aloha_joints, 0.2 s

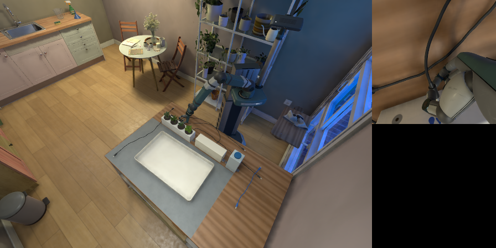R joints 78 59 90 3 -151, 163 -650 855, -12 -89 -45, 32 39 -86, 3, tips 18 34 106, 19 58 108, 6 45 64. Torso joints 708. Base. Camera 1271 -690 2159, -63 6 -77, 8 100 2
[1.368, 1.027, 1.568, 0.045, -2.632, 0.03, 0.018, 0.034, 0.106, 0.019, 0.058, 0.108, 0.006, 0.045, 0.064, 0.708, 0.000, 0.000, 0.000]

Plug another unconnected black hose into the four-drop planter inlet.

[1.358, 1.044, 1.526, 0.075, -2.614, 0.00, 0.018, 0.036, 0.105, 0.019, 0.054, 0.106, 0.006, 0.045, 0.063, 0.708, 0.000, 0.000, 0.000]
